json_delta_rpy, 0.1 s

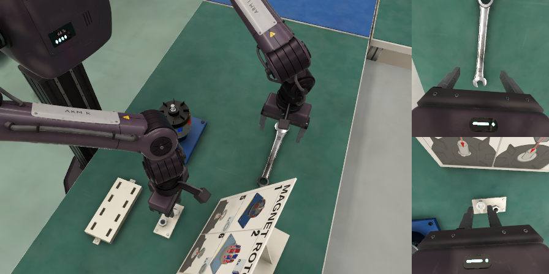R 541 -133 40, 0 0 -100, 26 -97 0, 31. L 642 213 53, 0 0 -100, -97 -24 0, 94. Base. Camera 812 -339 812, -35 45 -82, 80 61 -1

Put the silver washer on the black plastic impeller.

{"right": {"position": {"x": 0.6, "y": -0.3, "z": -5.5}}, "left": {"position": {"x": 0.6, "y": 0.5, "z": 0.0}, "grip": 0.49}}
